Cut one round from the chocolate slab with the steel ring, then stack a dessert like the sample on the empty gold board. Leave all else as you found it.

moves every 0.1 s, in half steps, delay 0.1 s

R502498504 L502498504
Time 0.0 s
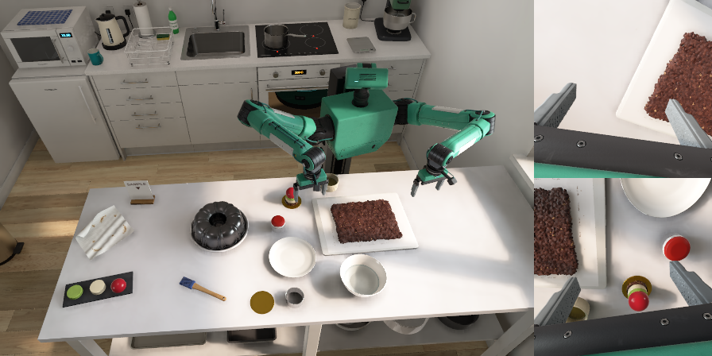C546 R534806509499600500404499471110e475751582 L659817523499600501404499471110e727774586

R502496504 L502496502
R500488502e504490496 L500488502e498492498
R500478502e504478496 L500478502e498482498
R500468504e504468496 L500470504e500472498
R502460504e504462496 L502462504e500466498
R502452504e504456496 L502454504e498460498
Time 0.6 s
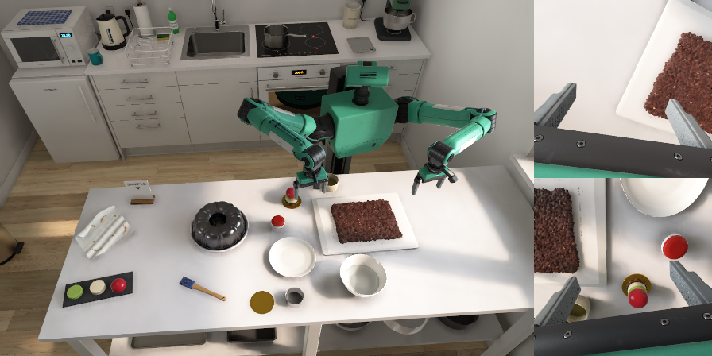C546 R534802509499600500404499471110e475747582 L659813523499600501404499471110e727770586

R502446502e506452496 L502444502e498456498
R502446502e506452496 L500446502e498456498
R500452504e504456496 L500454504e498458498
R500456504e504458496 L502458504e500460498
R500456504e504456496 L502456502e500460498
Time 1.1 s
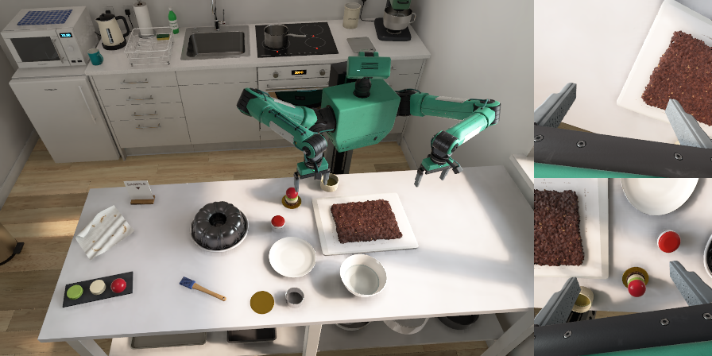C546 R534789509500600500404499471110e475736582 L659801523499600501404499471110e727758586

R502456504e504454496 L502456502e498458498
R502458504e504456496 L502458504e500460498
R502456502e504456496 L502456504e500460498
R500456502e504456494 L500458504e498460498
R500454504e504456496 L500456502e498460498
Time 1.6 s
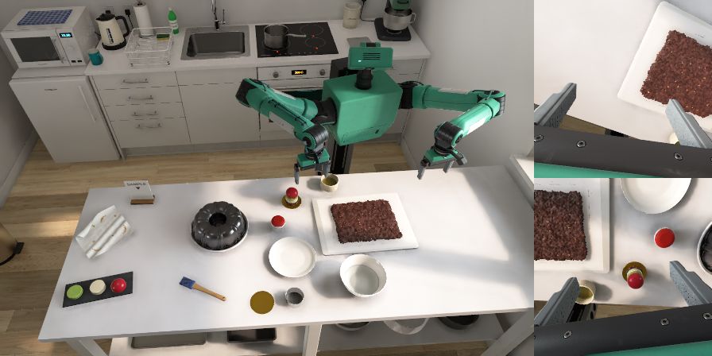C546 R534778509500600500404499471110e475724582 L660789523499600501404499471110e727747586

R502456504e504458496 L500458504e498462498
R502458504e504458496 L502458504e500462498
R502458504e504456494 L502458504e500460498
R502454504e504456496 L502456502e498458498
R502458504e504458496 L502458502e498462498
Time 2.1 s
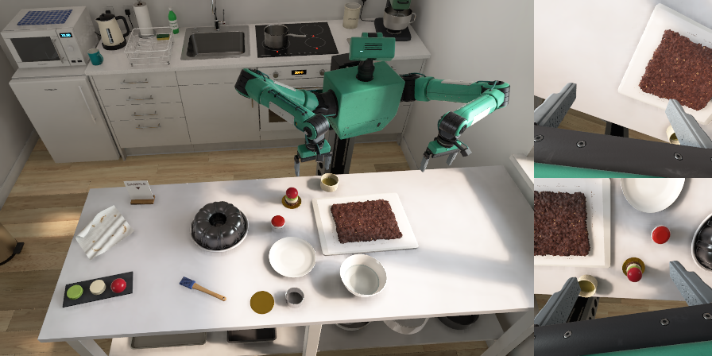C546 R534767509499600500404499471110e475713582 L659778523499600501404499471110e727736586

R500458502e504460496 L502458504e498464496
R500458502e504458496 L500458504e500464498
R502458504e504458494 L500460504e500462498
R502456504e504456496 L502458504e498460498
R500456504e504458496 L502458504e498462498
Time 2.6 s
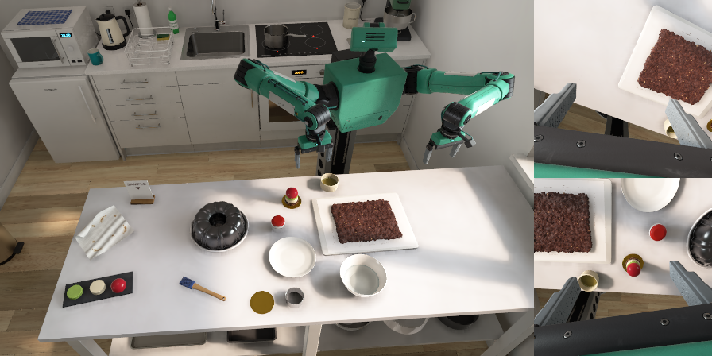C546 R534756509499600500404499471110e475703582 L659767523499600501404499471110e727725586

R500458504e504460496 L502458502e498462496
R502460504e504458494 L500460502e498462496
R502464504e504458494 L500464504e500462496
R502470504e502462494 L502470504e502468498
R502480504e502474494 L504480504e500480498
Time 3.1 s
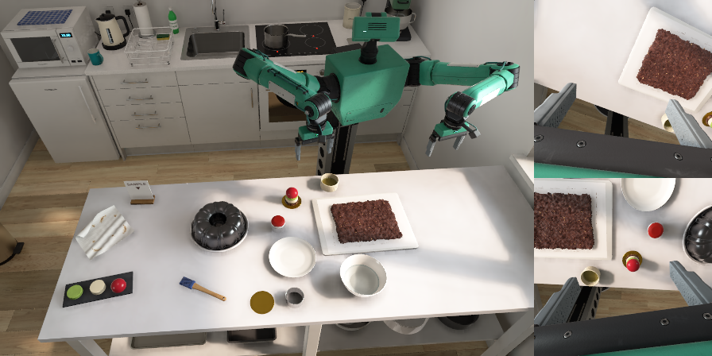C546 R534746509499600500404499471110e475692582 L659757523499600501404499471110e727714586

L502490504
hold
hold
hold
R500494504
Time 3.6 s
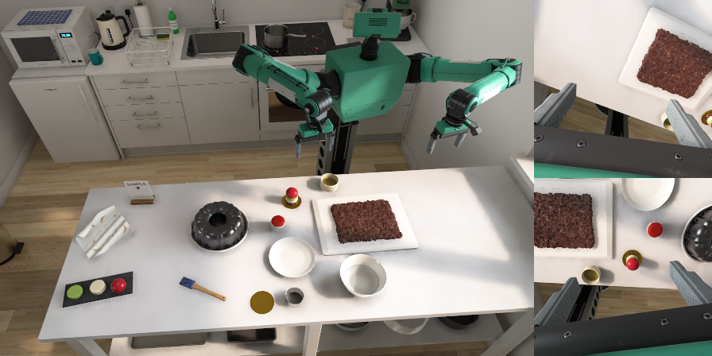C546 R534744509499600500404499471110e475689582 L659755523499600501404499471110e727712586

hold
R498496502
R488498495496504498500
R471502486494508496500
R454504477490514495500e479518512
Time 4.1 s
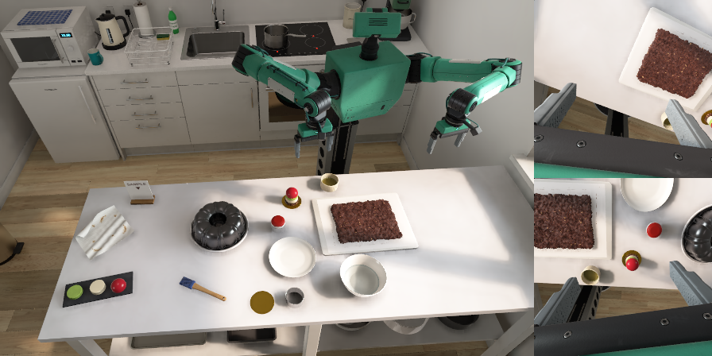C546 R533743508500600499404499472110e474690582 L660755523499600501404499471110e727711586

R436508469485518493500e473524518
R419514462483520491500e466534523
R405524459483524491500e462546523
R394534456481526491500e458556523
R386548452481528491500e455570521
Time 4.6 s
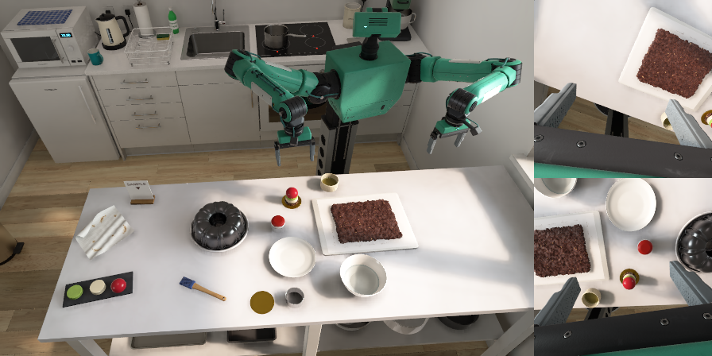C546 R514747499506599486401504488110e465699588 L659755523499600501404499471110e727711586

R382562453481528491500e457580517
R386580452481528491500e461588513
R396596452481526491500e466594507
R410612451483522493500e474602496
R428624449486518497500e483610483
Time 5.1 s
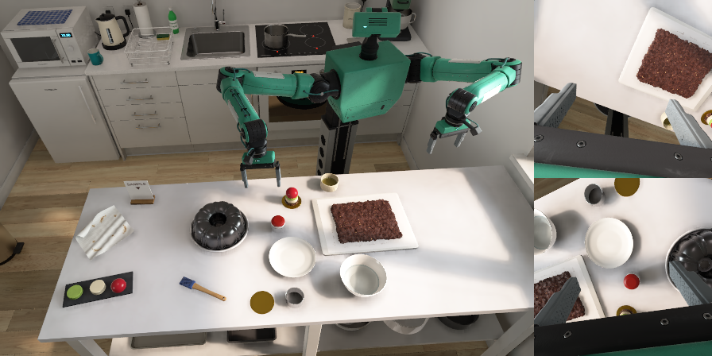C546 R484766486509594468402514511110e453721593 L659755523499600501404499471110e727711586

R452632447486514499500e492612471
R478634443486510501500e503608462
R506630439488504503500e512606451
R527626438488500507500e522602444
R549610432487494509500e533588433
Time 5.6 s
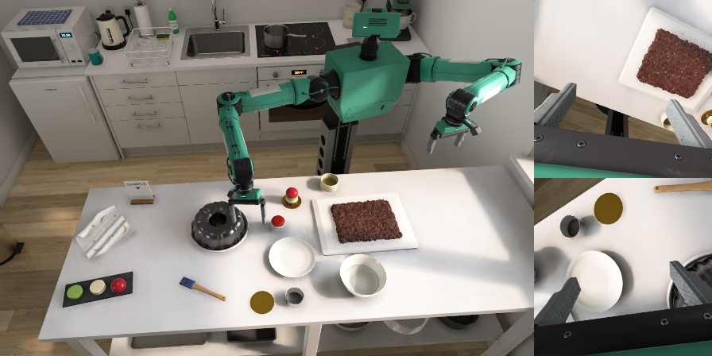C546 R472801470507590457404517520110e452748586 L659755523499600501404499471110e727711586

R567594431487490509500e539576433
R579578432487486511500e545560430
R583562436485484511500e547548432
R584544440485484511500e547538436
R582532446487484511500e548530440
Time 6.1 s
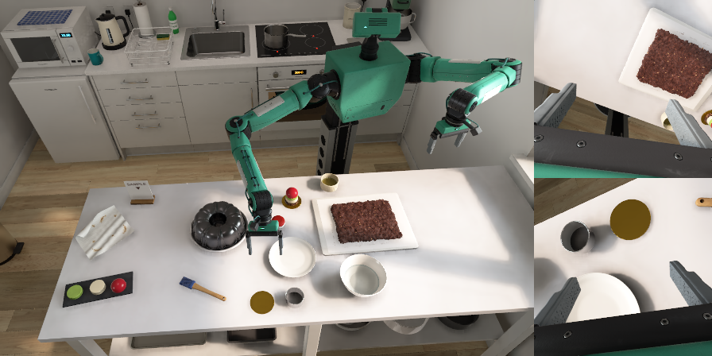C546 R491827450505585447401510507110e464767567 L659755523499600501404499471110e727711586

R577520452487486511500e544522447
R565510461489488511500e539512455
R552504470491488509500e533508461
R539500479492490507500e526506472
R523500490e517506483
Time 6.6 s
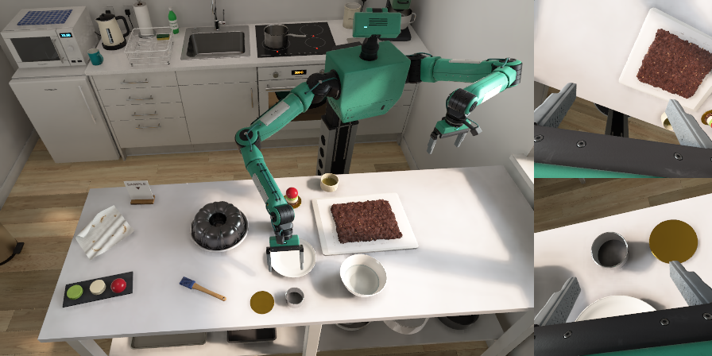C546 R507832439504580440400502495110e472770557 L660755523499600501404499471110e727711586

R512496497
R504496502498500500500
hold
hold
hold
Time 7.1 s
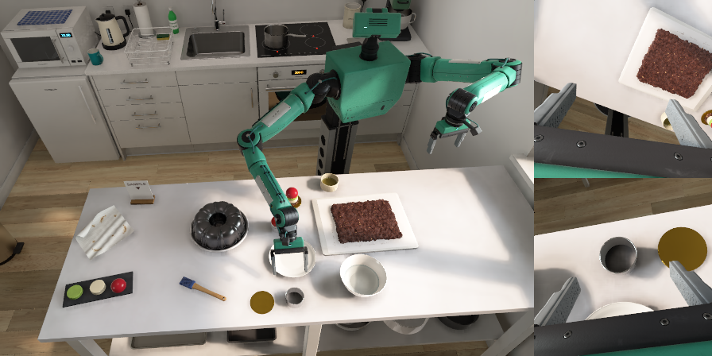C546 R510832437504579438400500493110e473770556 L659755523499600501404499471110e727711586

hold
R502496504
R502494506
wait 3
R504506496500500500486
R507518485
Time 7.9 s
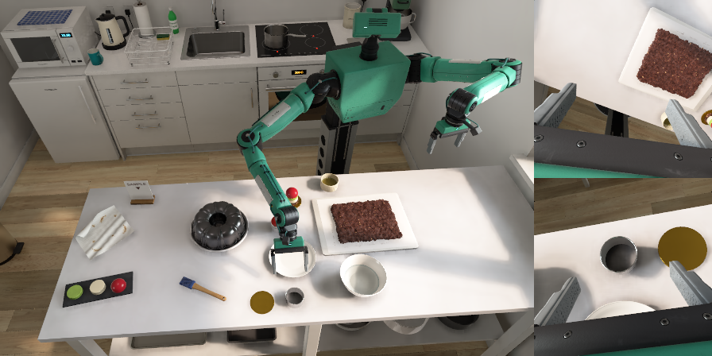C546 R510832437504579438400500493110e473770556 L659755523499600501404499471110e727711586

R512538467
R515552453
R517556453500500502500
R513552459
R508546471
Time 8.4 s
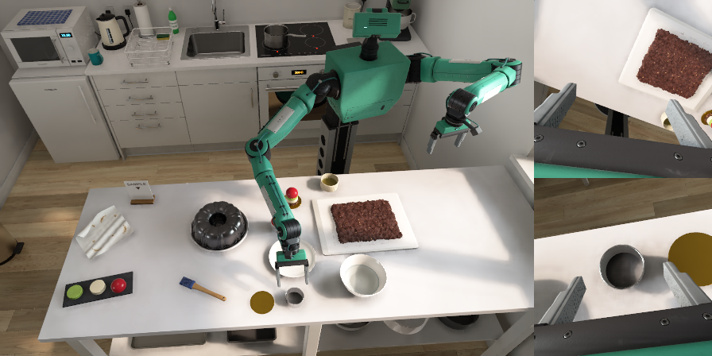C546 R513844427504579439400500493096e486779546 L659755523499600501404499471110e727711586

R505542482
R503534490
R504526494
R502512498
hold
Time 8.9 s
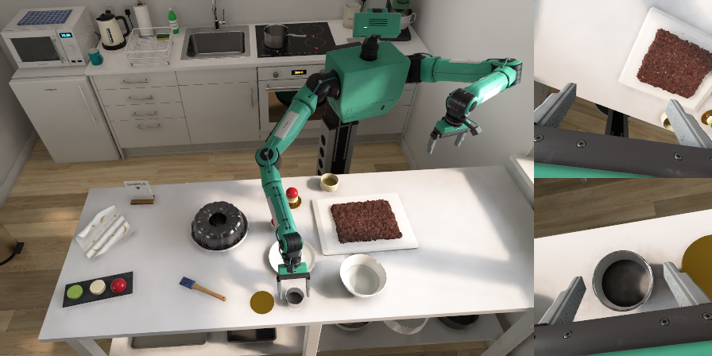C546 R513854422504579439400500493096e493783543 L659755523499600501404499471110e727711586

hold
R500494504500500500460
R500496504500500500460
R500496504500500500460
R502498504500500500460
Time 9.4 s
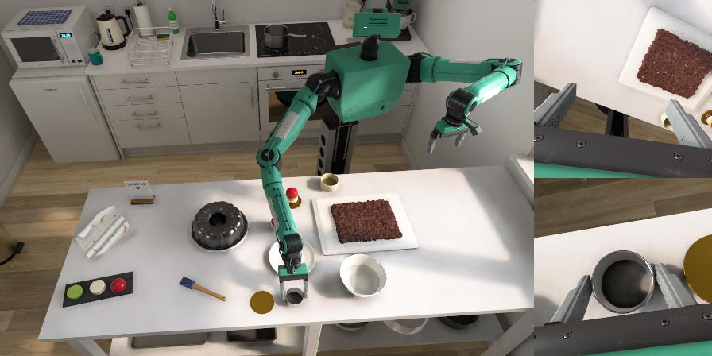C546 R513855422504579439400500493071e493783543 L659755523499600501404499471110e727711586

R502498504500500500490
R502498504500500500490
R502498504500500500490
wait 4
R500484506
R501470508
R503442516e474470506
R510424527
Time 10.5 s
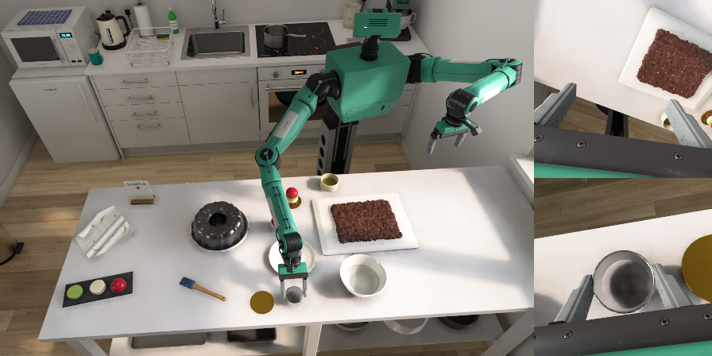C546 R513851423504579439400500493071e489780545 L659755523499600501404499471110e727711586

R521424545500494500500
R542440559500486500500
R559466572500480500500
R572486579500474500500
R578494582500472500500
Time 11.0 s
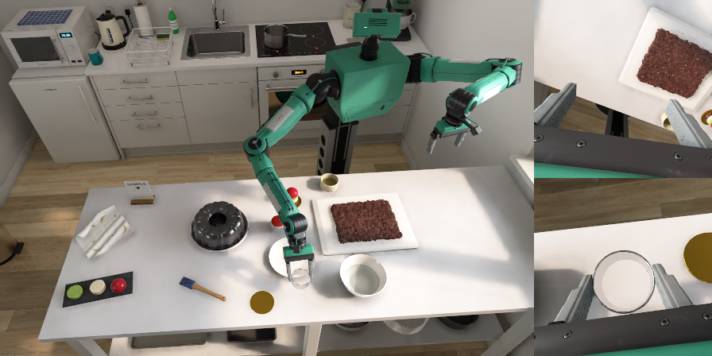C546 R521837434509579439401499485071e479774551 L659755523499600501404499471110e727711586

R580496584500474498500
R580496584500474498500e483492515
R581498586502474500500e489494511
R581496586502474500500e491498511
R581498586500474500500e493500509
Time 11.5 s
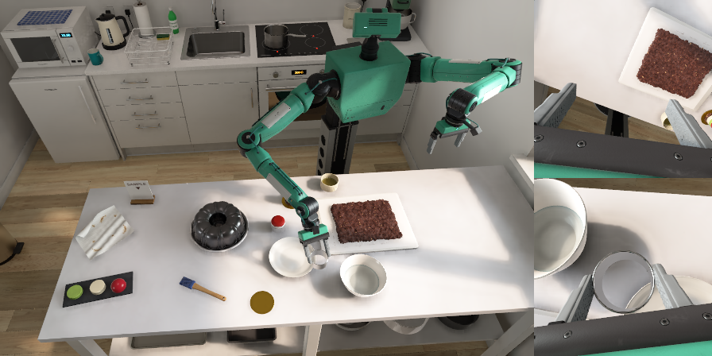C546 R542836455523579443407499462071e472772557 L659755523499600501404499471110e727711586

R578496584500474500500
R579496586500474498500
R579496586500474498500
R579496586500474500500
R579496586502474500500
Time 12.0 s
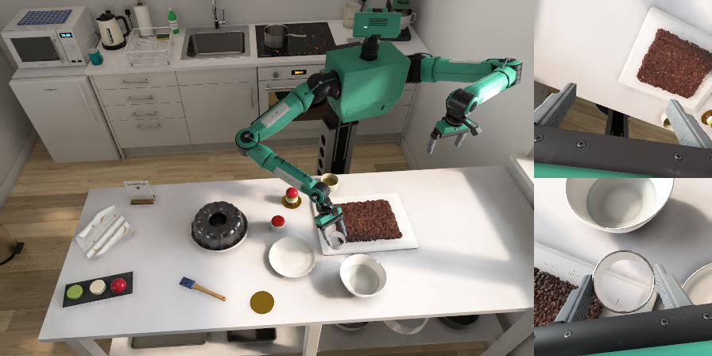C546 R562836477536579450419500442071e471772560 L659755523499600501404499471110e727711586

R577496587502476500500
R576496585500476500500e517512485
R576496585500474500500
R576496585500474500500
R574496583500476500500
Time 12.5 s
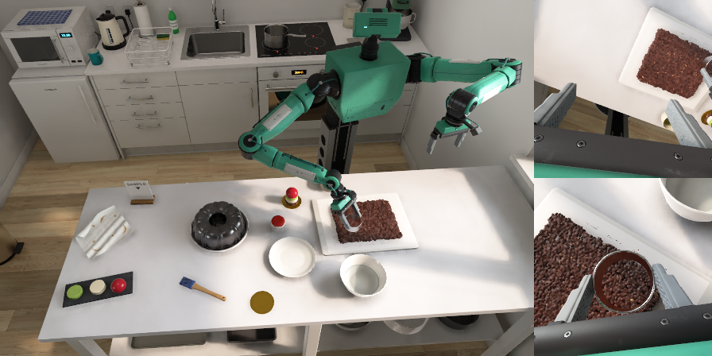C546 R583836499546579459434500425071e474776557 L659755523499600501404499471110e727711586

R561500568500478500500
R542508549500480500500
R529526536
R522538526
R513538517
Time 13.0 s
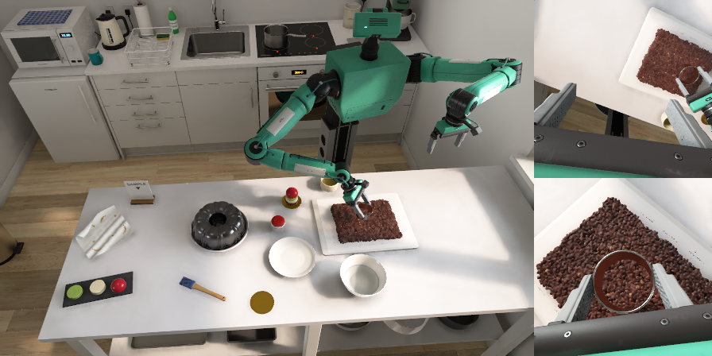C546 R597838514552579468448500414071e479781554 L660755523499600501404499471110e727711586

R505530508
R502516504
hold
hold
hold
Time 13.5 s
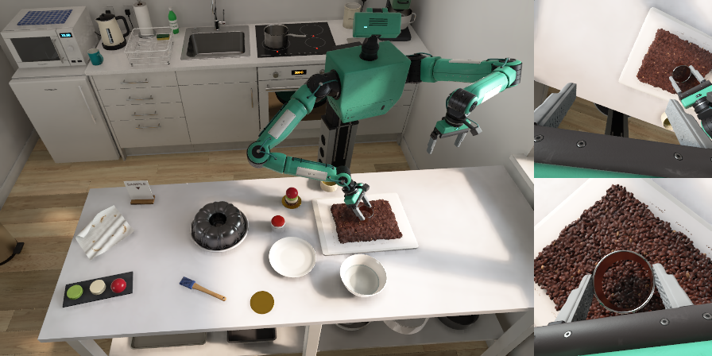C546 R599845516552579468448500414071e481786554 L659755523499600501404499471110e727711586

R500500502
R500504502
R500508502
R500508502
R500508502
R502506502
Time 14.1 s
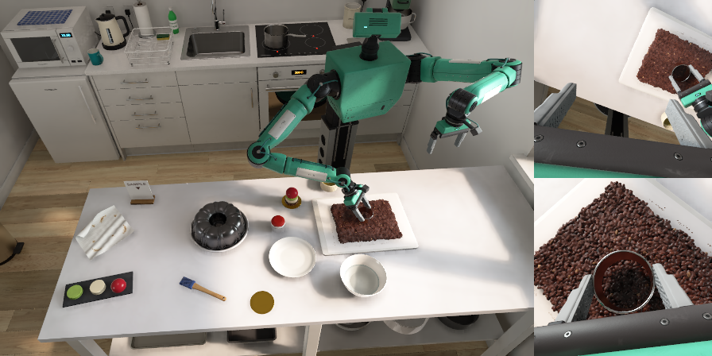C546 R599847516552579468448500414071e481786554 L659755523499600501404499471110e727711586

R502506504
R500506504
R500506502
R500504502
R500498502
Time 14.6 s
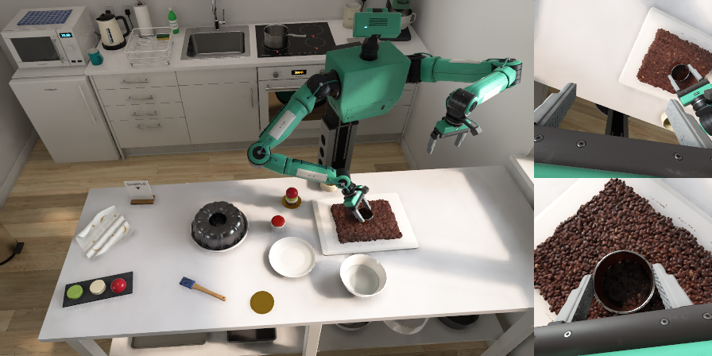C546 R599849516552579468448500414071e482787555 L659755523499600501404499471110e727711586

hold
hold
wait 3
R500498502500500498521
R500496502
R492492507
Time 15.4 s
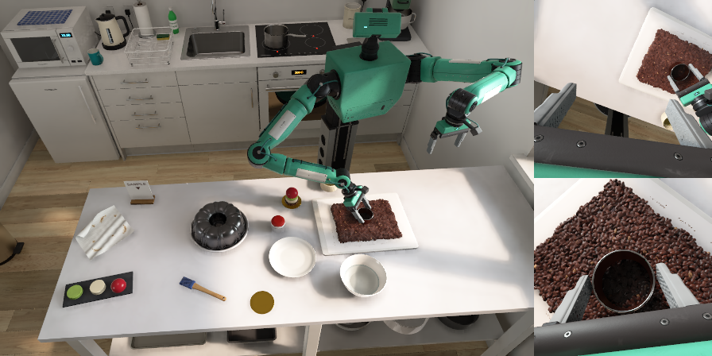C546 R599849516553579468448500414090e482787555 L659755523499600501404499471110e727711586

R485482513
R470470522
R456456529
R446450534
R448452534
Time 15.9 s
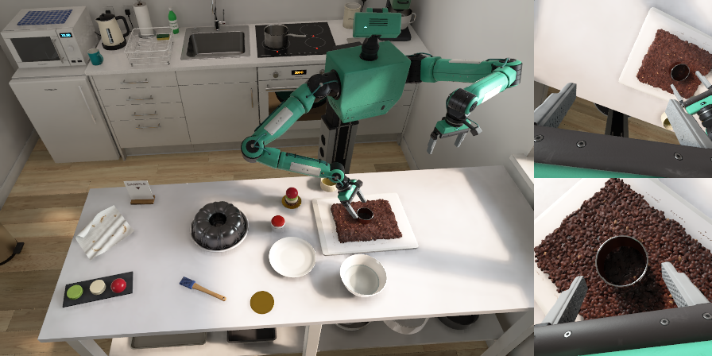C546 R591841520553579468448500414092e475782559 L659755523499600501404499471110e727711586

R464464525
R479478516
R493490509
R498496504
hold
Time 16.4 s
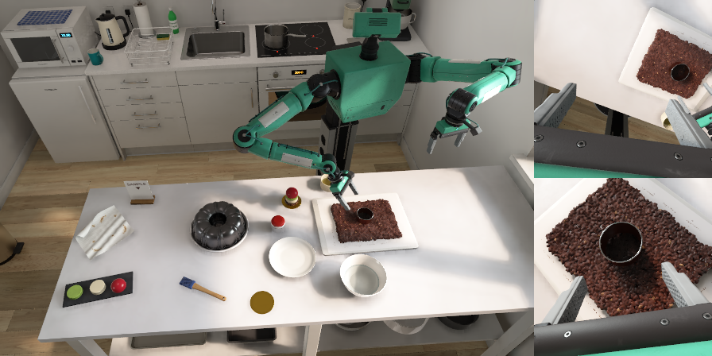C546 R584835525553579468448500414092e467773565 L659755523499600501404499471110e727712586

hold
hold
L498500504500500502500
L492504507502498506500
L483508509505496510500
L471512514507494516500e500512494
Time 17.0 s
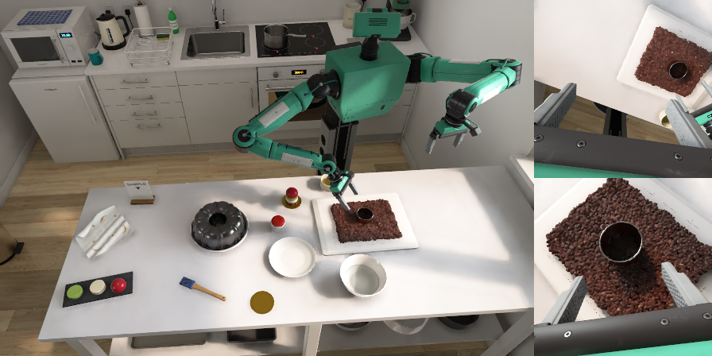C546 R584835525553579468448500414092e467773565 L657756524496600502405496469110e727713585

L459514519510492523500e499516492
L450516524514490529500e501520492
L440516527518486533500e501528488
L430512531523482536500e501534486
L424506534529480540500e501538486
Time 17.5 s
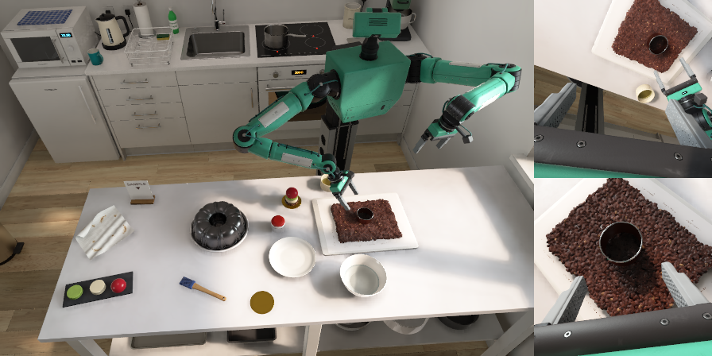C546 R584835525553579468448500414092e467773565 L645760528473595513411480459110e728716584

L418496534533476546500e503542488
L414486534540470549500e503546488
L414476534548468549500e503552488
L416464528556466550500e503556488
L421452520564462551500e503558490
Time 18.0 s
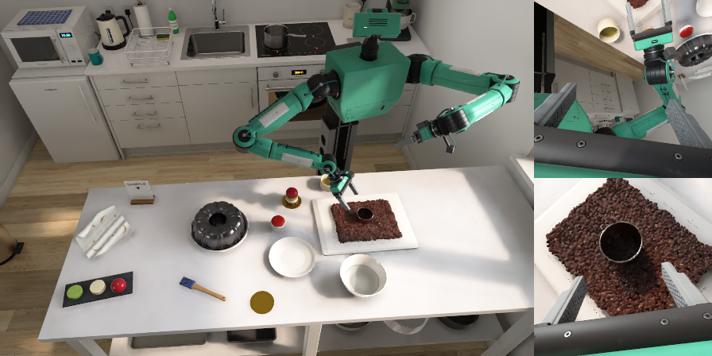C546 R584835525553579468448500414092e467774565 L622757536433567531437469429110e729727581

L430442507572460551500e503562492
L443436494580460548500e504566494
L456434477588462548500e502570494
L471436460598462547500e502574496
L486446443606464544500e500576500
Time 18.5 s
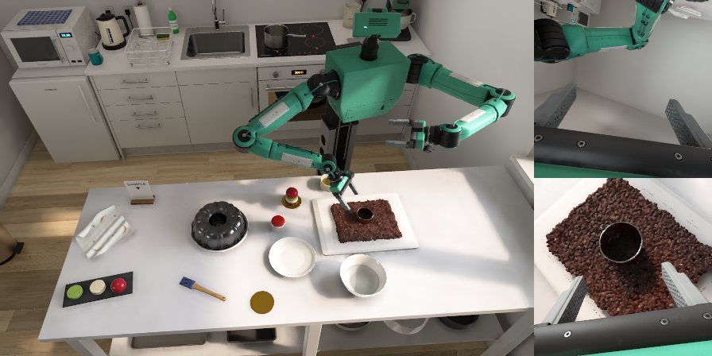C546 R584835525553579468448500414092e467773565 L606740533403502525476522405110e729745579

L499462428611468542500e500576502
L512482417615472542500e498572504
L521510408619478539500e499576508
L527532406621482539500e495576510
L528564414625486539500e497574514
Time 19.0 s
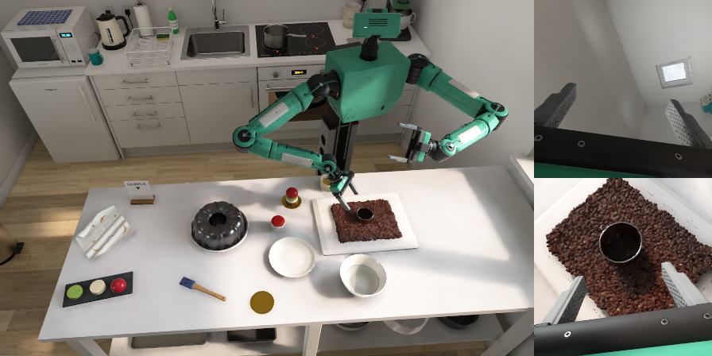C546 R584835525553579468448500414092e467773565 L608739510409464479472590465110e729764581

L528588424627490539500
L523608438625496537500
L517626457625500537500
L510634475623502537500
L505636492617504539500
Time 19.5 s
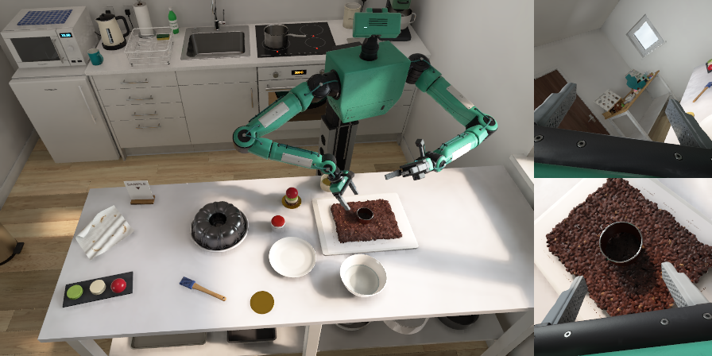C546 R584835525553579468448500414092e467773565 L613765496420480444447565554110e728779585

L502630502611504542500e488558523
L501624510606504544500e486556523
L496614522600506545500e484556525
L490602533593506543500e484554525
L485588541587508542500e482552527
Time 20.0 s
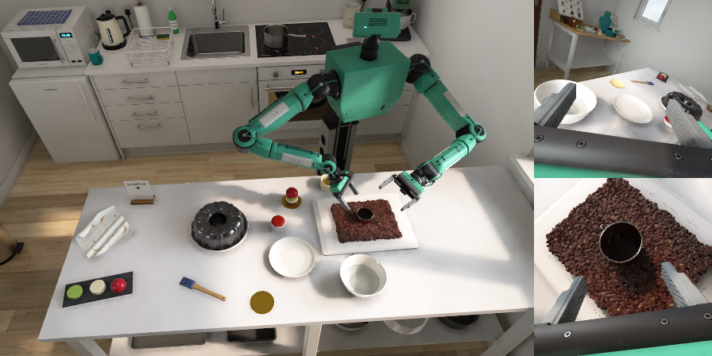C546 R584835525553579468448500414092e467773565 L612799498419507442443469576110e725796592

L485576545581508540500
L485562547575508539500
L485550547567510535500
L485538545559510534500
L487530541552508530500e486532523
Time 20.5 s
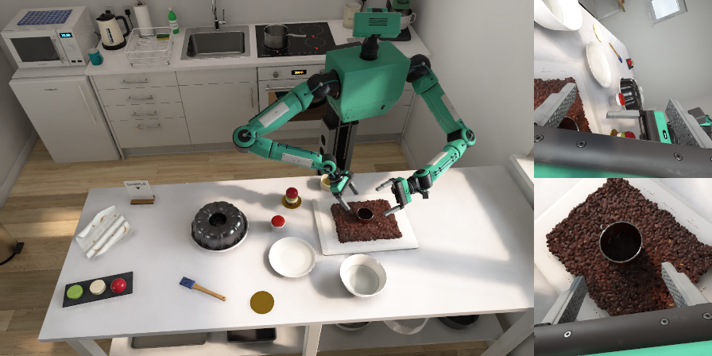C546 R584835525553579468448500414092e467773565 L608816509411513457470412536110e721809600

L491522537544506527500e489524517
L492516531536506521500
L496510526529506518500
L497506520521506514500
L499502514513504509500
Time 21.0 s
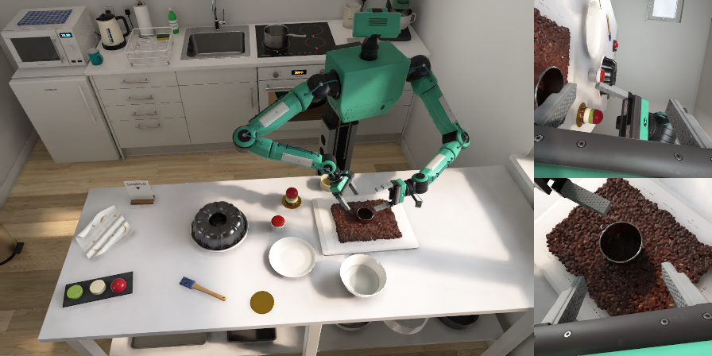C546 R584835525553579468448500414092e467773565 L606821517406507467492400501110e718816606

L499500508506502506500
L500498504502500502500
hold
hold
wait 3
L502498504
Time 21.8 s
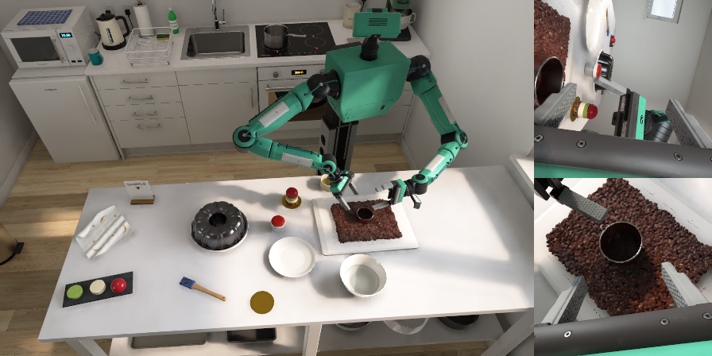C546 R584835525553579468448500414092e467773565 L605822518406506468494400498110e718817606

L502496506
hold
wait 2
L492502501
L478506498
L457512493
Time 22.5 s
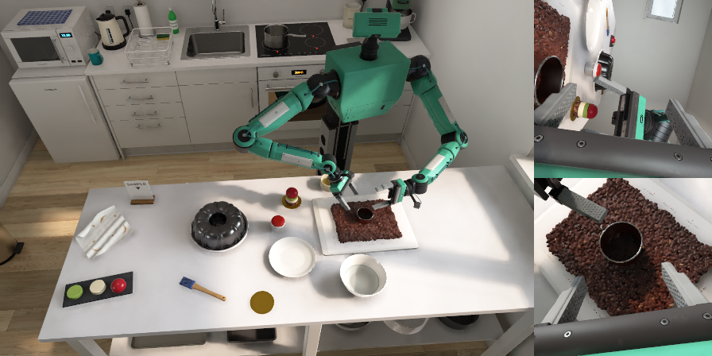C546 R584835525553579468448500414092e467773565 L605822518406506468494400498110e718817606

L443516488500500498500e457504467
L439516487e455502465
L447514488
L464514495
L480512499
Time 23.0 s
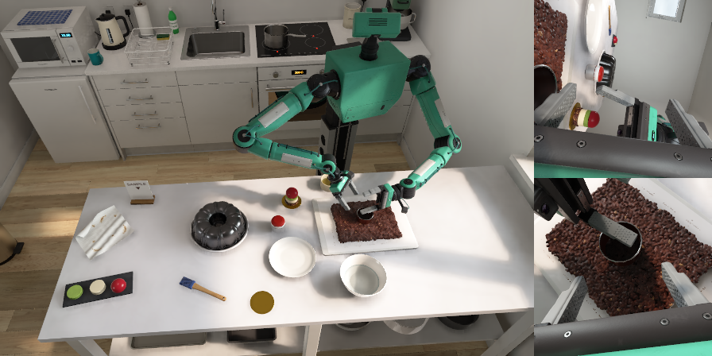C546 R583835525553579468448500414092e467773565 L591826515406507468494400498110e707819600

L490512501
L492510501
L496508500
L500504500
L502502502
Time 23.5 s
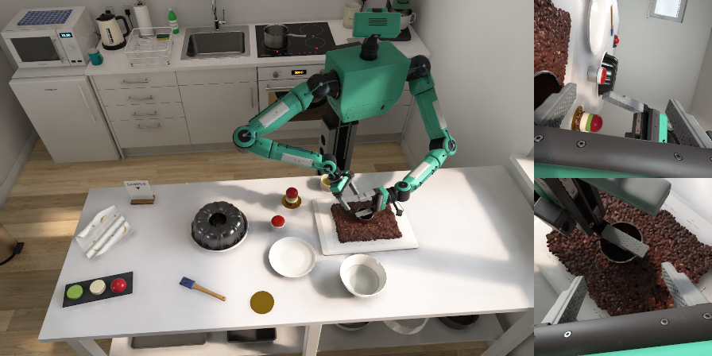C546 R584835525553579468448500414092e467773565 L587829514406507468494400498110e703821599

L502502502
L502502504
L500504504
hold
L502506502
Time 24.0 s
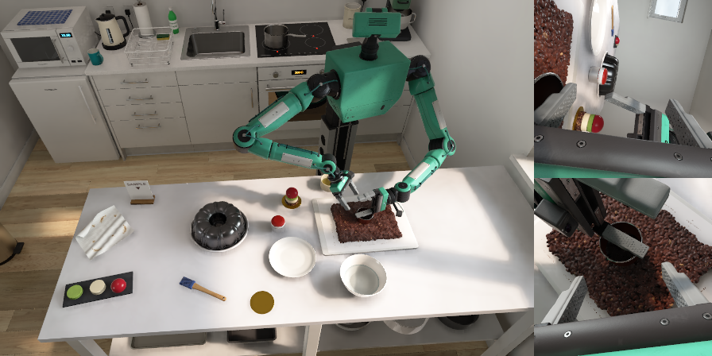C546 R584835525553579468448500414092e467773565 L587830514406507468494400498109e702821600

L502508502
L502510502
hold
L502512502
L502514504
L502516504500500500500
